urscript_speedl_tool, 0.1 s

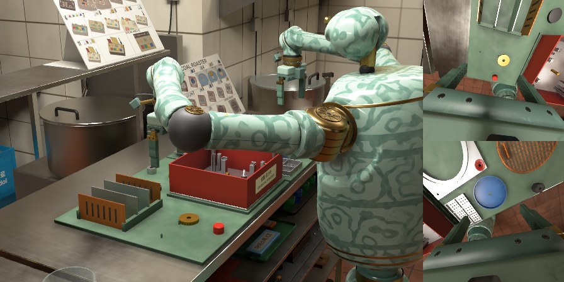R 280 499 1934, 1 100 0, 71 -1 71, 110. L -116 499 1353, 0 100 -1, 49 0 87, 110. Base. Camera 1567, 0 32 95, 100 1 0

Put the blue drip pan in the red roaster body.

speedl(in_tool([-0.003, -0.002, 0.023, 0.03, 0.03, 0.00]), a=5) # right
rq_move(0) # right
speedl(in_tool([-0.004, 0.000, 0.022, 0.00, 0.00, 0.00]), a=5) # left
rq_move(0) # left
set_base([0.000, 0.000, 0.00])
